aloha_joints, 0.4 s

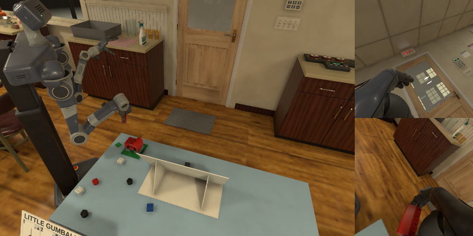R joints 0 4 0 112 36 -102 -62, 361 -98 135, 0 0 -100, 28 96 0, 58, tips 14 12 124, 24 84 125, 6 84 125, -10 43 56, -22 42 51. L joints 24 6 17 130 43 -39 -31, 467 390 448, 89 24 -37, -36 -9 -93, 96, tips 15 12 123, 21 -106 124, 4 -106 125, -13 -107 122, -28 -104 102. Torso joints 590. Base. Camera 187 -1177 955, 37 70 -61, 89 -45 3
[0.419, 0.111, 0.302, 2.275, 0.759, -0.683, -0.545, 1.00, 0.015, 0.012, 0.123, 0.021, -0.106, 0.124, 0.004, -0.106, 0.125, -0.013, -0.107, 0.122, -0.028, -0.104, 0.102, 0.002, 0.077, 0.001, 1.961, 0.630, -1.782, -1.074, 0.60, 0.014, 0.012, 0.124, 0.024, 0.084, 0.125, 0.006, 0.084, 0.125, -0.010, 0.043, 0.056, -0.022, 0.042, 0.051, 0.590, 0.000, 0.000, 0.000]

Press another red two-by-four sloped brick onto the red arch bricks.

[0.420, 0.111, 0.302, 2.275, 0.759, -0.684, -0.545, 1.00, 0.015, 0.012, 0.123, 0.021, -0.106, 0.124, 0.004, -0.106, 0.125, -0.013, -0.107, 0.122, -0.028, -0.104, 0.102, 0.137, -0.016, 0.126, 2.037, 0.641, -1.782, -1.117, 0.45, 0.016, 0.044, 0.118, 0.023, 0.067, 0.124, 0.005, 0.068, 0.121, -0.010, 0.043, 0.056, -0.021, 0.041, 0.051, 0.590, 0.000, 0.000, 0.000]
